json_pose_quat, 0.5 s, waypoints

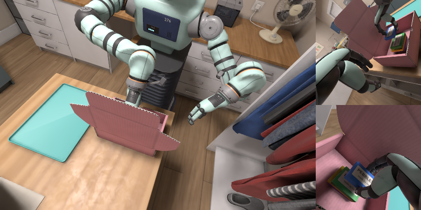R 603 93 940, -1 -1 -100, 100 5 -1, 40, tips 13 13 104, 17 65 105, 3 66 105. L 542 299 992, 17 -12 -98, -79 58 -21, 34, tips 13 -16 104, 18 -62 106, 3 -62 105. Base. Camera 876 224 1439, -59 -11 -80, -36 92 14
{"right": {"position": [0.603, 0.093, 0.940], "rotation": [0.002, 0.688, 0.725, -0.006], "gripper": 0.040, "thumb": [0.013, 0.013, 0.104], "index": [0.017, 0.065, 0.105], "middle": [0.003, 0.066, 0.105]}, "left": {"position": [0.542, 0.299, 0.992], "rotation": [0.046, -0.451, 0.887, -0.093], "gripper": 0.034, "thumb": [0.013, -0.016, 0.104], "index": [0.018, -0.062, 0.106], "middle": [0.003, -0.062, 0.105]}, "base": [0.000, 0.000, 0.000]}

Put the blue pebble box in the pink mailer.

{"right": {"position": [0.606, 0.096, 0.892], "rotation": [0.002, 0.687, 0.726, -0.001], "gripper": 0.035, "thumb": [0.013, 0.015, 0.104], "index": [0.017, 0.064, 0.105]}, "left": {"position": [0.542, 0.299, 0.993], "middle": [0.004, -0.061, 0.105]}}
